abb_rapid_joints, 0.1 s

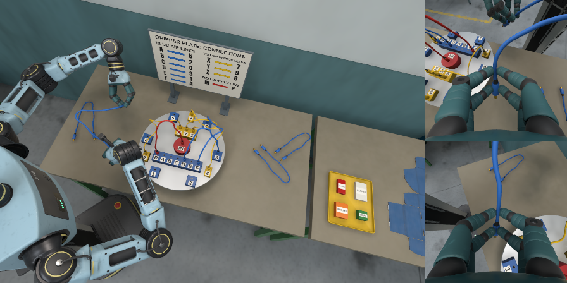R joints 57 21 -54 115 86 -88 63, 341 69 1036, -19 57 -80, 94 33 1, 3, tips 18 -7 131, 19 12 131, -19 9 129, -19 -8 129. L joints 73 51 -58 75 121 -106 -1, 479 224 1063, -32 -63 -71, -85 52 -7, 2, tips 18 8 132, 19 -10 131, -19 -12 130, -19 10 130. Torso joints 706. Base. Camera 390 -414 1939, 30 29 -91, 80 -60 7
T_ROB_R: MoveAbsJ [57.1,20.9,-54.3,115.3,85.8,-88.5,63.4], vmax, fine, tool0;
T_ROB_R: g_MoveTo 2.6;
T_ROB_R: Set_thumb [18.0,-6.7,131.1];
T_ROB_R: Set_index [18.6,12.1,130.6];
T_ROB_R: Set_middle [-18.6,8.8,128.8];
T_ROB_R: Set_ring [-18.6,-8.2,128.7];
T_ROB_L: MoveAbsJ [73.1,50.9,-58.5,75.1,121.1,-105.6,-0.8], vmax, fine, tool0;
T_ROB_L: g_MoveTo 1.8;
T_ROB_L: Set_thumb [18.2,8.1,131.6];
T_ROB_L: Set_index [18.6,-9.9,131.5];
T_ROB_L: Set_middle [-18.6,-11.9,130.4];
T_ROB_L: Set_ring [-18.6,10.5,130.4];
Set_torso [706.3];
Set_base [0.0,0.0,0.0];

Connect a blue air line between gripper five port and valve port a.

T_ROB_R: MoveAbsJ [51.9,29.1,-42.9,120.4,90.2,-81.3,67.6], vmax, fine, tool0;
T_ROB_R: g_MoveTo 0.0;
T_ROB_R: Set_thumb [18.2,16.7,117.2];
T_ROB_R: Set_index [18.6,-21.4,109.9];
T_ROB_R: Set_middle [-18.6,-17.4,112.3];
T_ROB_R: Set_ring [-18.6,18.2,111.4];
T_ROB_L: MoveAbsJ [73.2,49.6,-55.5,69.3,125.5,-98.6,10.1], vmax, fine, tool0;
T_ROB_L: g_MoveTo 0.0;
T_ROB_L: Set_thumb [18.4,-17.5,116.5];
T_ROB_L: Set_index [18.6,25.4,108.3];
T_ROB_L: Set_middle [-18.6,20.0,111.0];
T_ROB_L: Set_ring [-18.6,-21.5,110.1];
Set_base [0.0,0.2,0.0];
